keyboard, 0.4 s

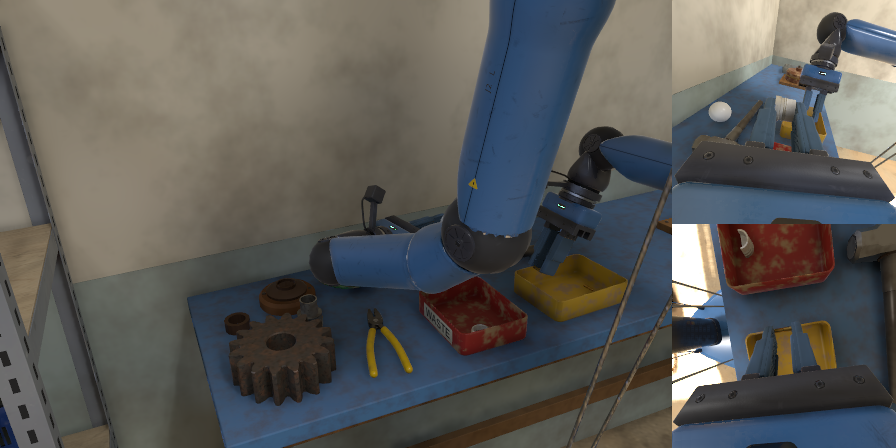R 339 507 928, -43 89 -15, -36 -2 93, 21. L 162 419 926, 87 0 49, 49 0 -87, 23. Base. Camera 595, -3 40 92, 100 7 0

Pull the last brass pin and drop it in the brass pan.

R> d20 f8 w9 i7 q1 l21 x21 L> x23
